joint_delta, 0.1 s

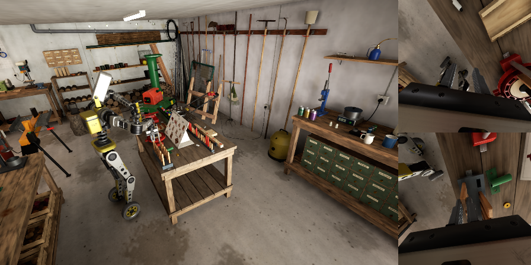R joints 72 81 -90 124 78 -77 -30, 328 -331 929, 1 1 -100, 96 -27 0, 11. L joints 102 36 -126 104 -87 60 -88, 422 169 914, -1 0 -100, 46 -89 0, 38. Torso joints 473. Base. Camera -452 -1819 1878, 60 64 -48, 71 -70 -5

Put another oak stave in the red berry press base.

R547494548500560426479489 L500500500499500500499500
